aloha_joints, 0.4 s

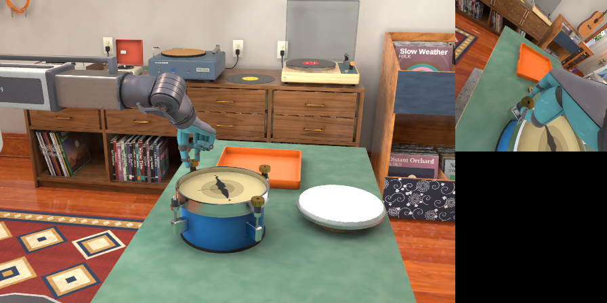R joints 30 91 138 36 -82 -76, 650 -222 144, -1 1 -100, 72 69 0, 7, tips 16 27 122, 16 65 122, 7 32 71, -8 28 65, -16 31 56. Torso joints 609. Base. Camera 444 -1351 592, 24 91 -35, 97 -25 0
[0.531, 1.589, 0.138, 0.633, -1.434, -1.334, 0.07, 0.016, 0.027, 0.122, 0.016, 0.065, 0.122, 0.007, 0.032, 0.071, -0.008, 0.028, 0.065, -0.016, 0.031, 0.056, 0.609, 0.000, 0.000, 0.000]

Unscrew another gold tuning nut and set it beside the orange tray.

[0.495, 1.589, 0.087, 0.486, -1.146, -0.865, 0.09, 0.016, 0.026, 0.122, 0.016, 0.066, 0.122, 0.007, 0.032, 0.071, -0.008, 0.028, 0.065, -0.018, 0.031, 0.056, 0.609, 0.000, 0.000, 0.000]
